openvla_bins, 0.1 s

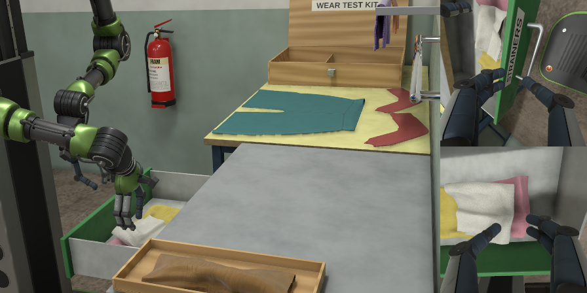R -222 186 1385, 5 93 35, -32 35 -88, 40, tips 0 -29 146, 12 28 147, -12 28 147. L -347 100 1552, 55 83 12, -80 47 37, 27, tips 0 23 145, 12 -22 146, -12 -21 146. Base. Camera 1405, -5 -94 -34

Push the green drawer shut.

125 122 117 127 127 128 81 128 128 128 128 128 128 128 128 128 128 128 128 128 128 128 56 128 128 128 128 128 128 128 128 128 128 128 128
